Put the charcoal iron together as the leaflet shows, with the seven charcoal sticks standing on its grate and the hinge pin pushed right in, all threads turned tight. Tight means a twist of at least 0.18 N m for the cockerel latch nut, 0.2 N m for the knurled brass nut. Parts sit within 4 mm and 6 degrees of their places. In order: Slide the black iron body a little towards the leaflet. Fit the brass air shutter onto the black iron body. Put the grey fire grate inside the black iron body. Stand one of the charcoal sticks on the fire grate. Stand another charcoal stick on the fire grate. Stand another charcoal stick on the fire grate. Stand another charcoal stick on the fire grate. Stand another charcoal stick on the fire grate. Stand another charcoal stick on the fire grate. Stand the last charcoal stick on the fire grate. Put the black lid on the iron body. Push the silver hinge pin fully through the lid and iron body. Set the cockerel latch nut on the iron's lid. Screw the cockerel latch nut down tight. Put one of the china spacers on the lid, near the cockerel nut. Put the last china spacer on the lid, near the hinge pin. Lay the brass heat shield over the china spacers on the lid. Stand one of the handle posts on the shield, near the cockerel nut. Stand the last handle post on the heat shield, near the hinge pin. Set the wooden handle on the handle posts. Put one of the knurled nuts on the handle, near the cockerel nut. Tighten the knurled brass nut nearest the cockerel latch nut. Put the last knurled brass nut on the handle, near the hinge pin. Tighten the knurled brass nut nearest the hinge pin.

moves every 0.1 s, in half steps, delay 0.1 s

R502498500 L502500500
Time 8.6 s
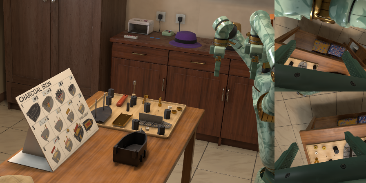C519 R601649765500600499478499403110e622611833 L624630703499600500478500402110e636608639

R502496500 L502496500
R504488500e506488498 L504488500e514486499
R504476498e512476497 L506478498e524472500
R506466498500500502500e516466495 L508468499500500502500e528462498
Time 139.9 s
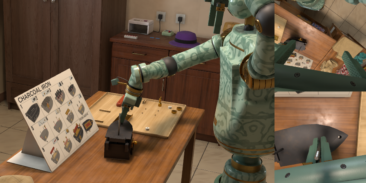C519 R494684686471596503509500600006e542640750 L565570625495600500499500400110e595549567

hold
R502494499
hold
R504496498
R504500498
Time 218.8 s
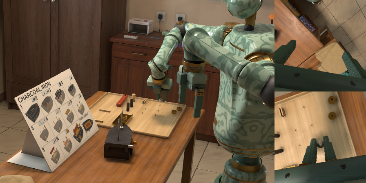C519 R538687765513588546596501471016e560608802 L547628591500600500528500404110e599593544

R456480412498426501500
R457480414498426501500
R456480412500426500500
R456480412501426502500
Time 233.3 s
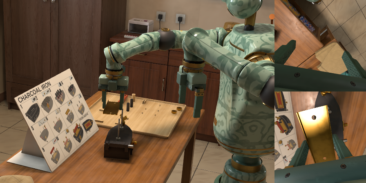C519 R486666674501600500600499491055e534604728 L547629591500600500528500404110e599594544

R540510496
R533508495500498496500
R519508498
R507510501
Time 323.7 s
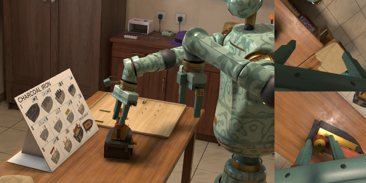C519 R491673660484598491444499583039e537627730 L547628591500600500528500404110e599593544

R505498502517474476500
R504498503508480489473
R500498504504488498500
hold
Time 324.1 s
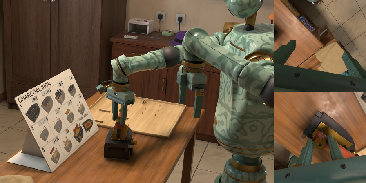C519 R492673660501600500431501572025e539620715 L547629591500600500528500404110e599593544

hold
hold
hold
R498500501500532500500
R498500501500566500500
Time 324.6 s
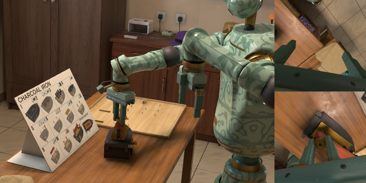C519 R492673660501600500432501573025e539620715 L547629591500600500528500404110e599593544

R498500501500592500500
R500500500500606500500
R500500500500612500500
R500500500497612499500
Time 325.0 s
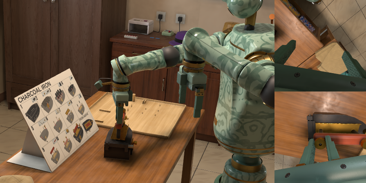C519 R492673660501600500494500600025e539619715 L547628591500600500528500404110e599593544

R500500500497612499500
R499500498497612499500e495490504
R499500498497612499500
R499500498497612499500
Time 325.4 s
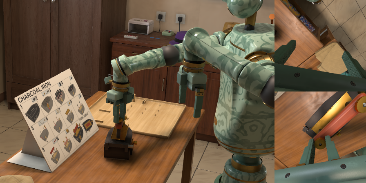C519 R492673660500600500569500572025e538618716 L547628591500600500528500404110e599593544

R499500498497612499500
R498500496497612499500
R498500496497612499500
R498500496497612499500
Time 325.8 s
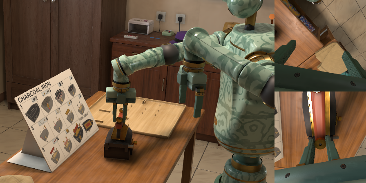C519 R493673660500600500600500498025e538617717 L547628591500600500528500404110e599593544

R496500497497612499500e497486504
R496500497497612499500
R496500497497612499500
R496500497497612499500
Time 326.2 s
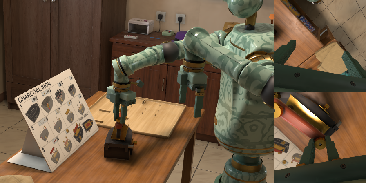C519 R493673660500600501567501426025e537615717 L547628591500600500528500404110e599593544

R496500497497612499500
R495500498496610500500
R495500498496600502500
R495500498498582501500
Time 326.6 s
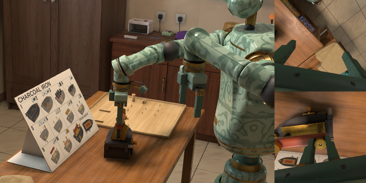C519 R493673660500600501492501400025e537614717 L547628591500600500528500404110e599593544

R495500498498548501500
R496500500498512501513
R496500500498470501500e498496505
R497500499498436501500
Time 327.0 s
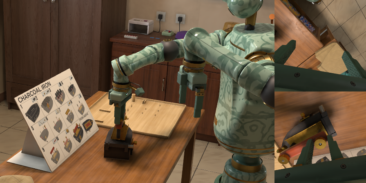C519 R492673660500600501468501405038e537613717 L547629591500600500528500404110e599593544

R500498500499412503500
R502498499499396503500
R500500500501390502500
R500500500501390502500
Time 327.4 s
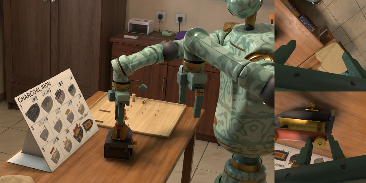C519 R492673660500600500534500406038e537614717 L547628591500600500528500404110e599593544

R502500499501390502500
R501500502501388502500
R503500501503388501500
R501500502503388501500e501500497
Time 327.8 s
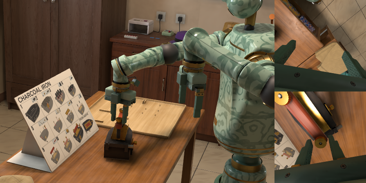C519 R492673660500600499592500462038e537617717 L547628591500600500528500404110e599593544

R500498500501390502500
R500498500501390502500
R502500499501388502500
R500498500501388502500
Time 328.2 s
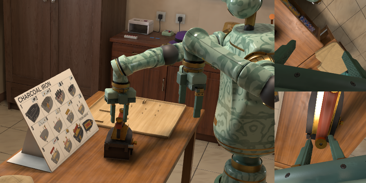C519 R492673660500600500591500542038e538617717 L547628591500600500528500404110e599594544

R500498500501388502500
R503500501501390502500
R502500499501390502500
R500498500501390502500
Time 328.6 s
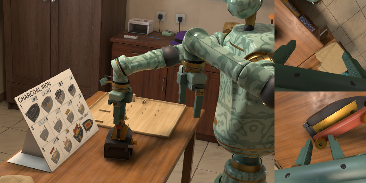C519 R492673660500600500531500595038e538619716 L547629591500600500528500404110e599594544

R500500500501388502500e501498497
R500500500501390502500
R501498502501402502500
R503500501500422500500
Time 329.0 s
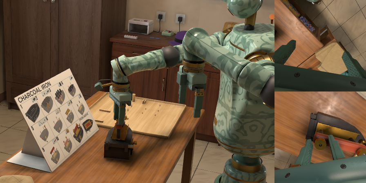C519 R492673660500600500452500588038e539620715 L547629591500600500528500404110e599593544

R500500500500454500500
hold
R501498502500498500500
R501498502500500500474
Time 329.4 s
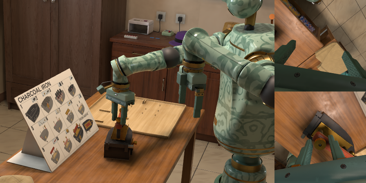C519 R492673660501600500429500571038e539620715 L547629591500600500528500404110e599593544

hold
hold
hold
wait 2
R498498501500532500500
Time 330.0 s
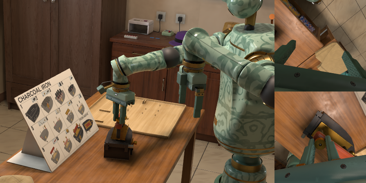C519 R492673660501600500429501570024e539620715 L547629591500600500528500404110e599593544

R498498501500566500500
R500498500500592500500
R500498500500606500500
R500498500499612498500
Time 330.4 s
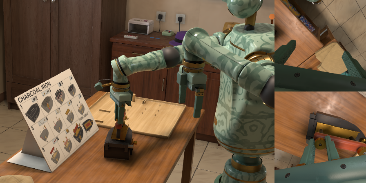C519 R492673660501600500473500596024e539620715 L547629591500600500528500404110e599593544

R500498500497612499500e495490504
R500498500497612499500
R500498500497612499500
R499498498497612499500
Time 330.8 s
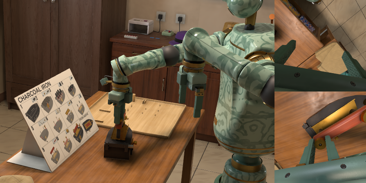C519 R492673660501600500552500585024e538619716 L547628591500600500528500404110e599593544

R499498498497614499500
R499498498498614501500
R498498496500612500500e498488501
R498498496497612499500
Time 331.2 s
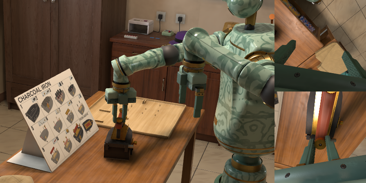C519 R493673660500600500598500519024e538618717 L547628591500600500528500404110e599593544

R498498496497612499500
R498498496497612499500
R496498497497614499500
R496498497497614499500
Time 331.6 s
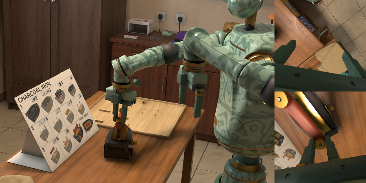C519 R493673660500600500581500441024e537616717 L547628591500600500528500404110e599593544

R496498497497614499500e498484501
R496498497497614499500
R496498497497610499500
R495498498498598501500
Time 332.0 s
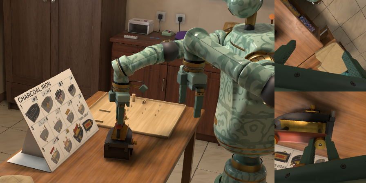C519 R493673660500600501512501401024e537614717 L547628591500600500528500404110e599593544

R495498498498582501500
R496498500498550501500
R496498500498514501513
R496498500499472503500
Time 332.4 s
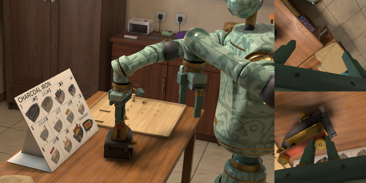C519 R493673660501600501465501407027e537613717 L547628591500600500528500404110e599593544

R499500498499436503500
R502500499498410501500
R502498499500396500500
R500500500501390502500
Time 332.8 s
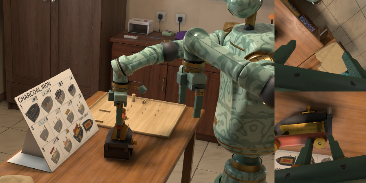C519 R492673660500600500514500401037e537614717 L547628591500600500528500404110e599593544

R502500499501388502500e501504502
R501500502501388502500
R501498502501390502500
R501500502501390502500
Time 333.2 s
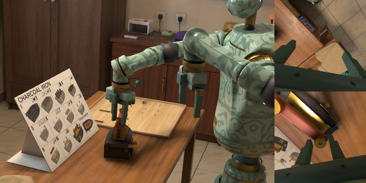C519 R492673660500600499583500444037e537616717 L547629591500600500528500404110e599593544

R502500499501388502500
R500500500501388502500
R500498500501390502500
R503498501502390504500
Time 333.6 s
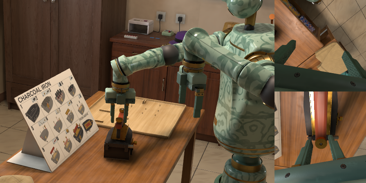C519 R492673660501600499597500522037e538618717 L547629591500600500528500404110e599593544

R502500499501388502500e502500499
R500500500501388502500
R500498500501388502500
R502498499501390502500
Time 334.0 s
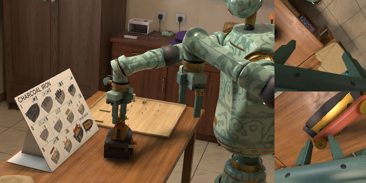C519 R492673660501600500549500587037e538619716 L547629591500600500528500404110e599593544

R500498500501390502500
R500500500501390502500
R501500502501390502500
R501500502501402502500
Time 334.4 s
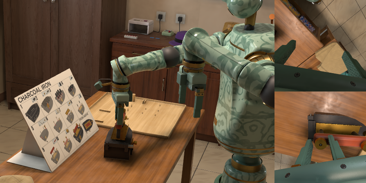C519 R492673660501600500470500595037e539620715 L547629591500600500528500404110e599593544

R501498502501420502500
R500498500500454500500
R500500500500484500500
hold
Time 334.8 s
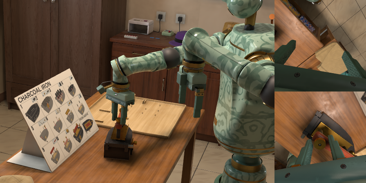C519 R492673660501600500429500571037e539621715 L547629591500600500528500404110e599593544

R501500502500500500475
R501498502
hold
hold
hold
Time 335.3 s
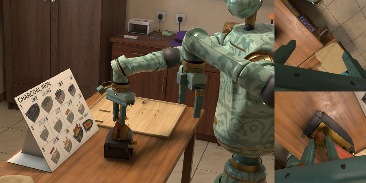C519 R492673660501600500429501570024e539621715 L547629591500600500528500404110e599593544

hold
R501498502500534500500
R501498502500568500500e497492504
R501498502500590500500
R501498502499602498500
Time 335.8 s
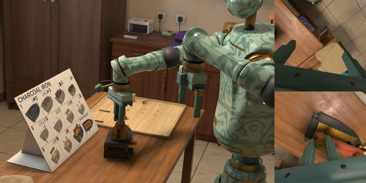C519 R492673660500600500455500589024e539620715 L547628591500600500528500404110e599593544

R500498500499610498500
R502498499499612498500
R502498499497612499500
R502498499497612499500e495492507
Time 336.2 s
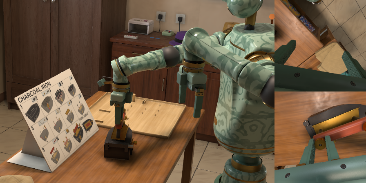C519 R492674660500600501534499594024e539620715 L547629591500600500528500404110e599593544

R501498497497612499500
R501498497497610499500
R501498497497610499500
R500498496496612500500
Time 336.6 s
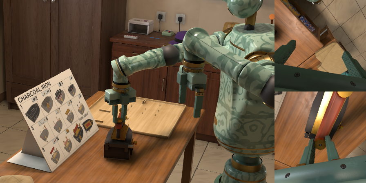C519 R492674660500600501592499539024e538618716 L547628591500600500528500404110e599593544

R498498496496612500500
R498498496496610500500e494488505
R498498496497610499500
R496498497497612499500
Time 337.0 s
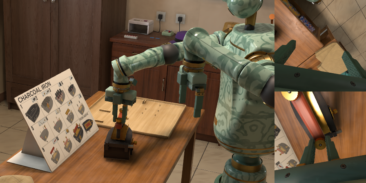C519 R493674660500600500591500459024e538617717 L547628591500600500528500404110e599593544

R496498497497612499500
R496498497497612499500
R496500497497612499500
R495500498497610499500
